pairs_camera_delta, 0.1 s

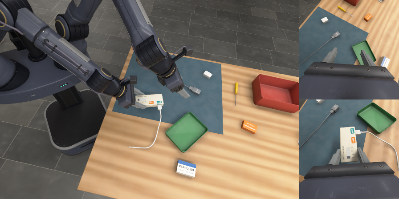R -33 5 749, 63 33 71, 12 86 -50, 52. L 124 -50 651, 54 37 76, 20 81 -54, 76. Camera 708, 6 -52 -85

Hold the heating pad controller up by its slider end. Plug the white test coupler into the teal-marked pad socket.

R: position x=-2 y=+4 z=+8 rotation rx=+0.4 ry=-0.1 rz=-0.4 grip=-10 | L: position x=+9 y=-4 z=+4 rotation rx=+2.8 ry=+3.2 rz=+3.3
